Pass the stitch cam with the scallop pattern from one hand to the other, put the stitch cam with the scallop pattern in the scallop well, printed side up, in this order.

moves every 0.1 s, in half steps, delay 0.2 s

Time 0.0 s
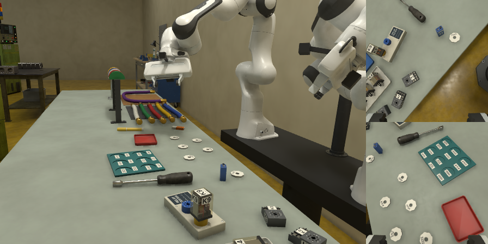C514 R487537542497573432402511517080e586446615 L583526425445583509552526581080e645513530

hold
L498500499
L493504496
L483512493499500502500
L474522490498502501500e499482496
L464532487497502503500e502474494
L456544485497502503500e498470493
L452556486497502503500e497466491
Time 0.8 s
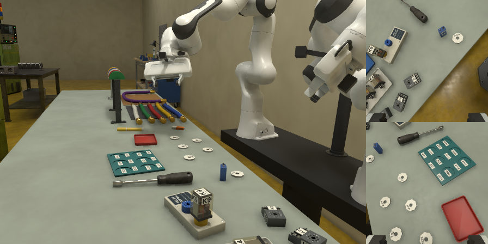C514 R487537542497573432402511517080e586446615 L580529423445583509553527581080e644510530

L450566491496502505500e499464489
L451578498e503464488
L454590507497498503500e504462487
L459598517500490500500e507454483
L463594527508476494500e509442476
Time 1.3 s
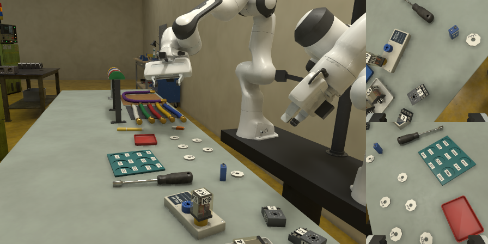C514 R487537542497573432402511517080e586446615 L566545420443582508554530579080e643500526

L461586539514464489500e507436469
L465578554516460488500e506436464
L471570569515462490500e509440463
L478562579515466492500e507446462
L485552585514470494500e505450462
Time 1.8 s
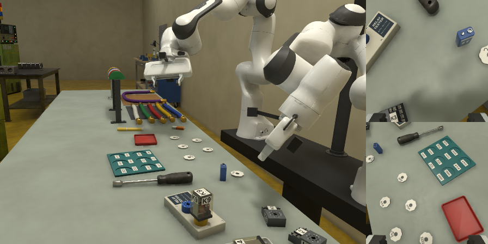C514 R487537542497573432402511517080e586446615 L556570429447585503535519592080e644484519

L492540583514474496500e505456464
L498530577512478495500e503464468
L501522567511482497500e502470471
L501514552509488498500e501478477
L502508536504492499500e501484484
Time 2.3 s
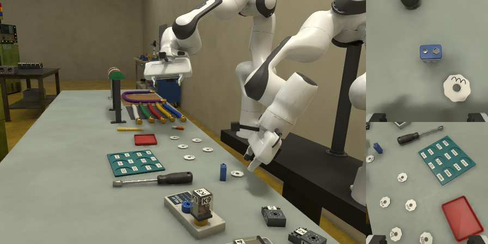C514 R487537542497573432402511517080e586446615 L552583451452588500508505600080e645471509

L501504517502496499500e500492492
L500500506
hold
L500500500
hold
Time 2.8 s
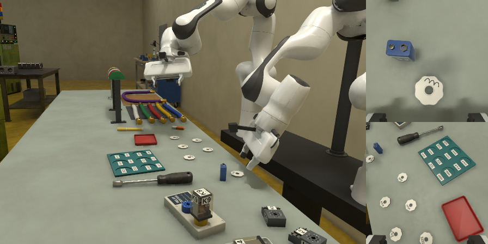C514 R487537542497573432402511517080e586446615 L553585459452588500501500600080e645467505

L496506501500500500476
L487520502
L480532503
L483534501
L487528502
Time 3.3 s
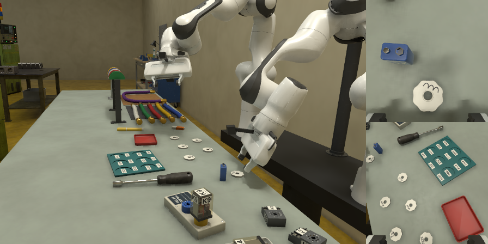C514 R487537542497573432402511517080e586446615 L550589460452588500501501600063e642472509

L487522500
L489516501
L496508499
hold
hold
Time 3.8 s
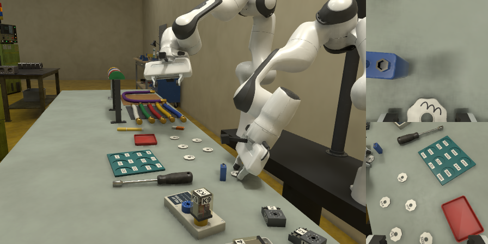C514 R487537542497573432402511517080e586446615 L547594460453588500501500600056e638478513

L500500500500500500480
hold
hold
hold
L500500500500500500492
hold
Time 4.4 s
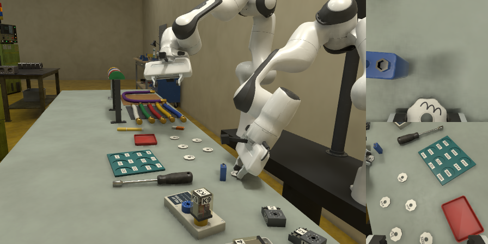C514 R487537542497573432402511517080e586446615 L547594460452588500501500600039e637478513

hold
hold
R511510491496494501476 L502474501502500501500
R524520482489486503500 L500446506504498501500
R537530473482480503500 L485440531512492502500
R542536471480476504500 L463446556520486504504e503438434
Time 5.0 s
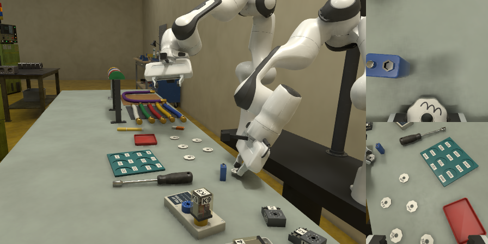C514 R488538541499572430402511513080e586446614 L547590460452588501501499600039e638476512

R546540466478472504500 L447460572525482506500e477446424
R548540464479472502500 L442472577532480505500e461460428
R547540468479472502500 L438476582534480506492e458476444
R549538469478472504500 L441474580532480505500e463488458
R548540464478474504500 L441474578531480507500e469498476
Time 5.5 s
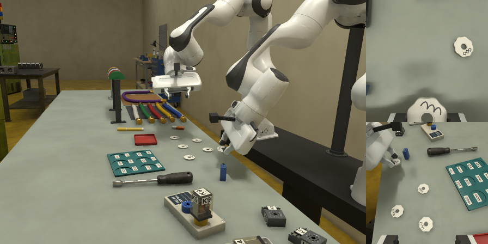C514 R501548532515557419401507487056e580447612 L536579477448584513485477596039e636461493

R546540464479476502500 L445476573529482507500e472504488
R534532464487484500500 L456482558524486505500e480506496
R520522468496494499500 L469486541518490503500e485506500
R510510480498498499500 L485492521e494502500
R502504494
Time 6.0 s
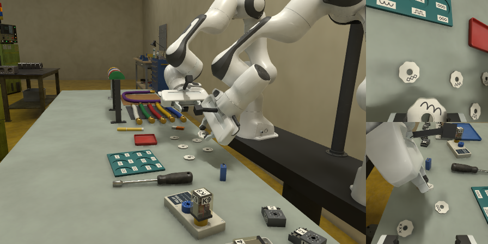C514 R512559521530544415406500466056e570451605 L521572497441577524471451582039e627460488

L501502498502500501500
hold
L500500500
R501502498
R505508483 L500500500
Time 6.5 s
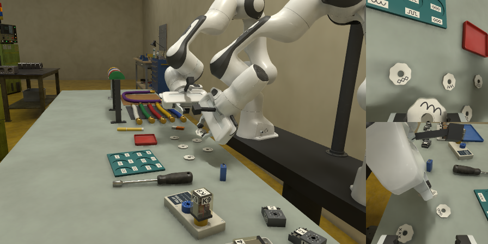C514 R513559521530544415406500466056e570451604 L520572497440576526471450581039e627460488

R512516466
R519524451502500501500
R522530442
R523532436
R522532442
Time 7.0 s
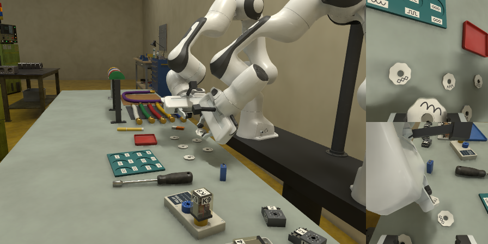C514 R516564510531544416406500466056e566454599 L520572497440576525471450581039e627460488

R516524455
R512518468
R509512476
R508510479
hold
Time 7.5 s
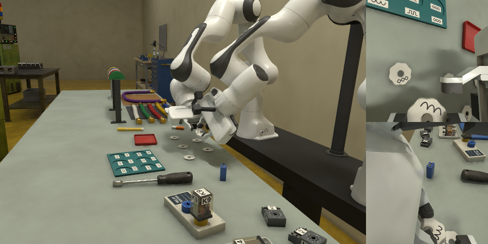C514 R520570499531544416406500466056e562458593 L520572497440576525471450581039e627460488

hold
hold
R500500500500500500480
hold
hold
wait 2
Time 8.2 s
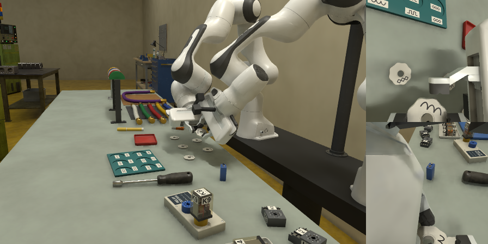C514 R521571497530544416406500466056e561458592 L520572497440576525471450581039e627460488

hold
R502500501500500500492
hold
hold
hold
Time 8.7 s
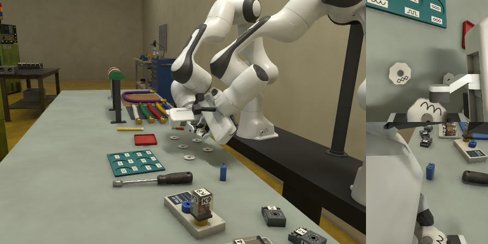C514 R521571497530544416406500466038e561459592 L521572498440576525471450581039e627460488

L499500498500500500510
L499500498500500500507
hold
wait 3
L507490498
L515474490
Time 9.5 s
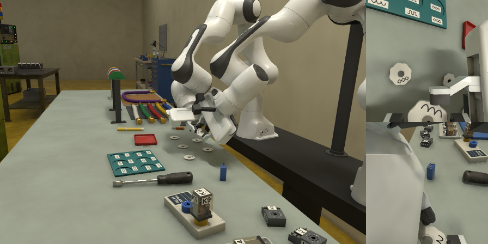C514 R521571497531544416406500466038e561458592 L520572497440576525471450581046e627460488

R490502493502504501500 L532460478499498498534
R470504483506512500500 L551456467
R448504472510520501500 L568460460498496493500
R427506464516526503500 L577470452497494491500
R418508459518530501500 L577476452497494491500
